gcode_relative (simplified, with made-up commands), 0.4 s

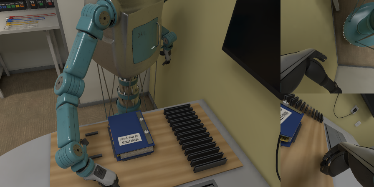R 408 -571 799, -2 4 -100, 92 39 0, 18, tips 15 29 124, 24 62 126, 6 63 125. L 15 318 786, -80 14 -59, -60 -29 75, 96, tips 15 12 123, 21 -106 124, 4 -106 125. Base. Camera 728 -795 1592, -47 59 -66, 77 63 2

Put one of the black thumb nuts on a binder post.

T1 G91 G1 X-19.1 Y84.7 Z35.4 A2.3 B-0.4 C20.0 S2.5
T1 M100 (thumb) 0.0 1.1 -1.0
T1 M100 (index) 0.1 -1.2 -0.2
